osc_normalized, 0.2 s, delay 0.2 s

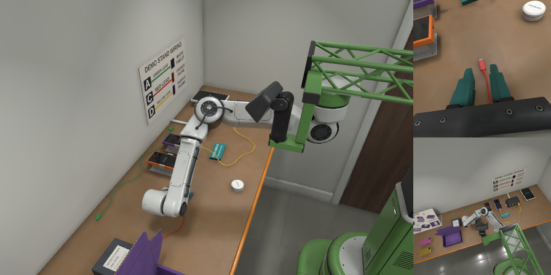R 752 196 875, -10 -78 -62, -99 13 0, 28. Base. Camera 408 880 1740, 28 -74 -61, -94 -34 -1

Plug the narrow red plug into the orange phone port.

[-0.007, -0.110, -0.079, 0.000, 0.000, 0.000, 0.41, 0.000, 0.000, 0.000]
